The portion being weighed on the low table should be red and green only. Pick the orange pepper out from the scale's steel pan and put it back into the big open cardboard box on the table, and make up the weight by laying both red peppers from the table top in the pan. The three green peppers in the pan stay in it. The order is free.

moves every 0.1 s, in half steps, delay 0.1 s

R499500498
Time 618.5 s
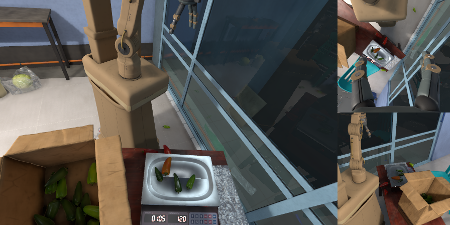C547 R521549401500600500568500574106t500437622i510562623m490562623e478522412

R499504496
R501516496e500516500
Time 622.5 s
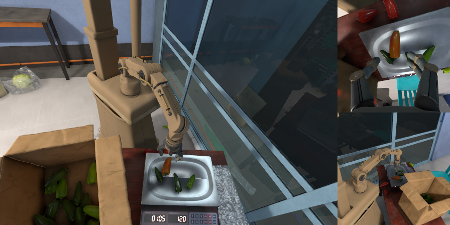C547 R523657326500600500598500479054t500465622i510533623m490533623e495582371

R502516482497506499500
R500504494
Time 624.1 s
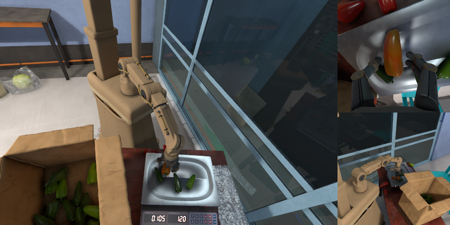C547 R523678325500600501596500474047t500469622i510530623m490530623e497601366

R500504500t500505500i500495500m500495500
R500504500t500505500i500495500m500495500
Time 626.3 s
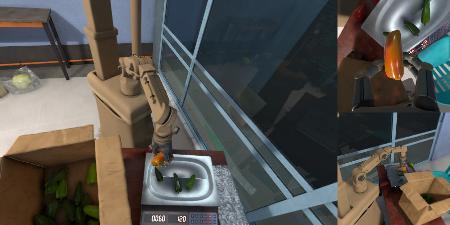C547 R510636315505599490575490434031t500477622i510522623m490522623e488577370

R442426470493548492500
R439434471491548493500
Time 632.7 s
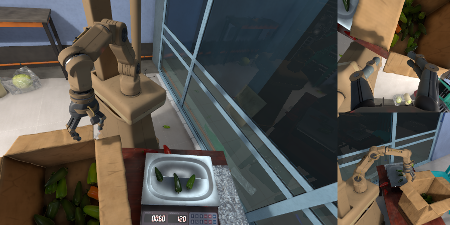C547 R452611325497598481427485434056t500464622i510534623m490534623e463555388

R562546571522498496500
R565560557522496496500
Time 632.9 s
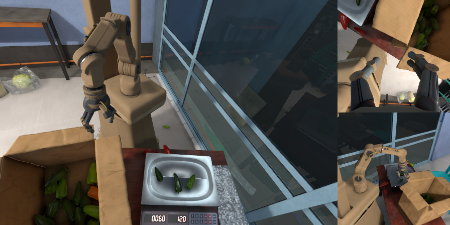C547 R458614334498599488426491433056t500464622i510534623m490534623e465552393

R569570543523492498500
R569576526523488500500
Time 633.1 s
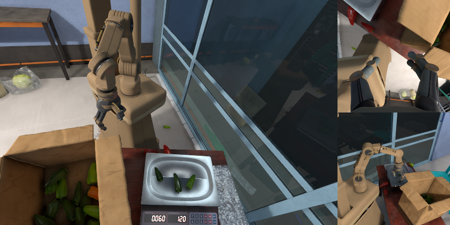C547 R465620341499600496427496431056t500464622i510534623m490534623e467552395

R567582510522484501500
R567586497517482500500
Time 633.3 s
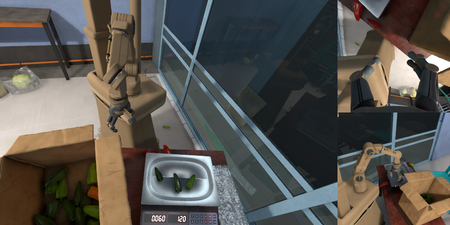C547 R473628345499600504430502428056t500464622i510534623m490534623e469553392

R565588492513478500500
R559592494506474500500
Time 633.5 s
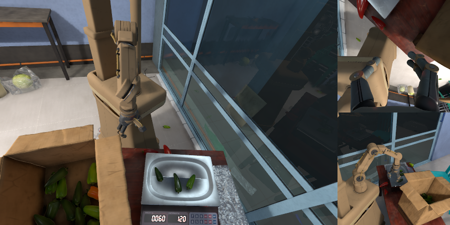C547 R480638345497599511435507424056t500464622i510534623m490534623e473557385

R554596502497470497500
R545594514487466492500
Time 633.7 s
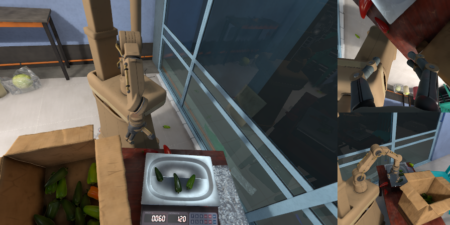C547 R487648344495599514443509418056t500464622i510534623m490534623e477562379

R535592528476462487500
R527586539469462485500
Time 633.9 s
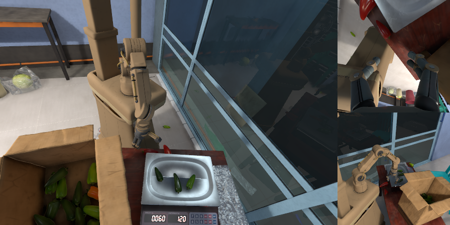C547 R492658346496600509454506411056t500464622i510534623m490534623e481565377

R519576546467464484500
R511566547467468484500
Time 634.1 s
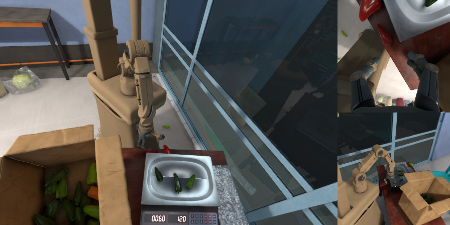C547 R495668350501600497468497405056t500464622i510534623m490534623e484566377

R505558545466470487500
R510546539471476489500
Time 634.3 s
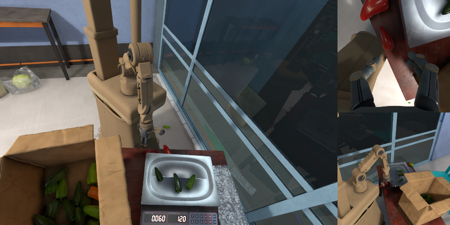C547 R496675355507599485480487403056t500464622i510534623m490534623e486568376

R505530526480482492500
R502516512489488493500
